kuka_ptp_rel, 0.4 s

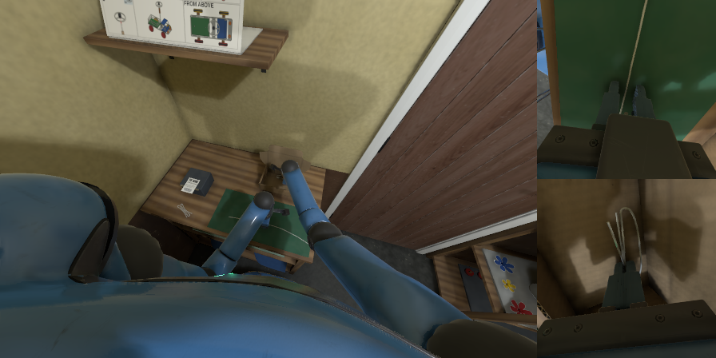R joints -28 33 52 -11 -67 123, 641 36 24, 36 -2 -93, 93 -4 36, 3. L joints -20 -5 106 0 -101 112, 385 104 15, 0 0 -100, 100 3 0, 22. Torso joints 711. Base. Head 14 56. Camera 98 17 825, 54 14 -83, 24 -97 0

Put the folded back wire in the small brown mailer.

R: GRIP(34.9)
L: PTP_REL {A1 0.03, A2 0.11, A3 -0.07, A4 -0.01, A5 -0.19, A6 -0.02}
L: GRIP(0.0)
